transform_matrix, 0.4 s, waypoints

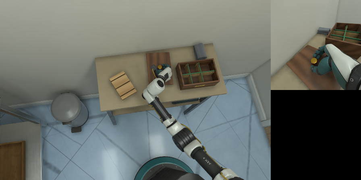R 706 -403 883, 64 -20 -74, -29 -96 0, 33, tips 15 23 124, 24 71 126, 6 70 125, -10 40 66, -21 39 60. Base. Camera 411 67 2083, 22 -21 -95, -62 -78 3
matrix: 0.711 -0.290 0.640 0.706 -0.214 -0.957 -0.195 -0.403 0.670 0.002 -0.743 0.883; gripper: 0.033; thumb: 0.015 0.023 0.124; index: 0.024 0.071 0.126; middle: 0.006 0.070 0.125; ring: -0.010 0.040 0.066; little: -0.021 0.039 0.060
base: 0.000 0.000 0.000

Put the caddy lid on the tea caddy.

matrix: 0.712 -0.290 0.640 0.705 -0.215 -0.957 -0.195 -0.403 0.669 0.001 -0.743 0.883; gripper: 0.023; thumb: 0.015 0.028 0.124; index: 0.024 0.065 0.126; middle: 0.006 0.067 0.125; ring: -0.010 0.041 0.066
